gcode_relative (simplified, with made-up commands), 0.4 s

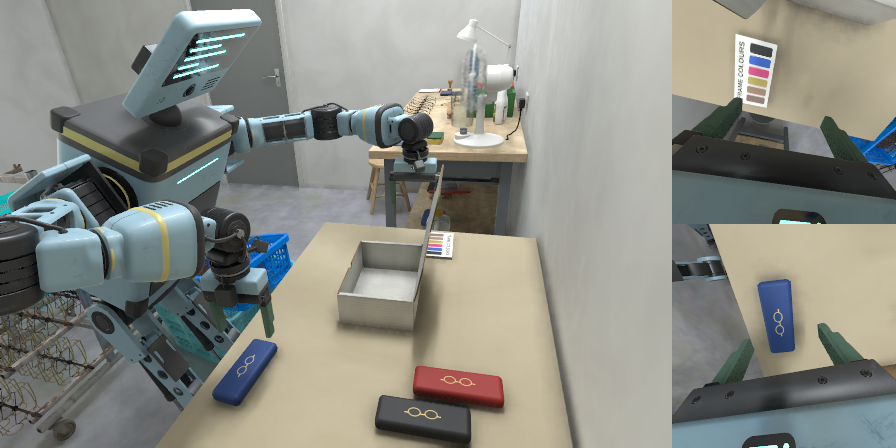R 374 -263 934, 2 -3 -100, 100 3 2, 90. L 629 300 960, -1 1 -100, -100 -1 1, 110. Base. Camera 756 -800 1452, -28 85 -45, 96 28 -8

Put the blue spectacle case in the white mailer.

T1 G91 G1 X-10.5 Y-11.9 Z-0.8 A1.1 B1.1 C-5.8 S90.2
T2 G91 G1 X0.6 Y0.3 Z0.0 A0.1 B0.1 C-0.4 S110.0
